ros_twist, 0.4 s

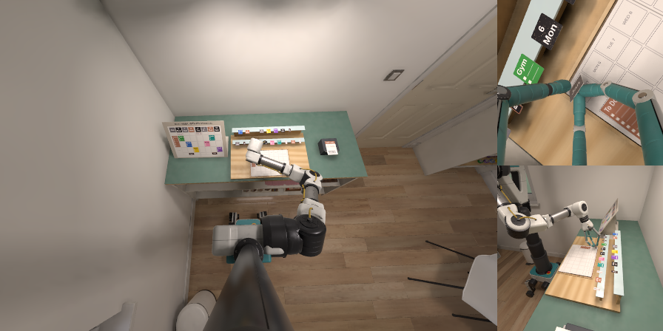R 604 -52 63, 33 1 -94, -94 -1 -33, 8, tips 0 -19 199, 5 2 199, -5 2 199. Base. Camera 34 -8 1194, 38 -1 -93, -2 -100 0

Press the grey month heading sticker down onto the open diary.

twist: {linear: {x: -0.014, y: -0.002, z: -0.019}, angular: {x: -0.03, y: 0.38, z: 0.04}}
gripper: {position: 0.004}
thumb: {thumb_x: 0.000, thumb_y: 0.000, thumb_z: 0.000}
index: {index_x: 0.000, index_y: 0.000, index_z: 0.000}
middle: {middle_x: 0.000, middle_y: 0.000, middle_z: 0.000}
cmd_vel: {linear: {x: 0.000, y: 0.000}, angular: {z: 0.000}}
